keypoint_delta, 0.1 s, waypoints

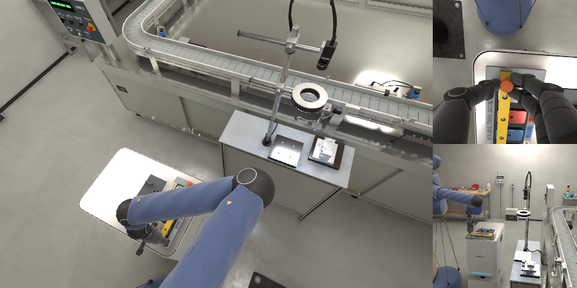R -342 1089 140, -1 100 0, -91 -1 42, 11, tips 0 -18 176, 15 17 178, -15 15 177. Base. Camera 1111, -6 86 50, 100 7 0

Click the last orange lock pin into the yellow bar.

R499505500491500505511501496t500514495i500485495m500490496 B500500500
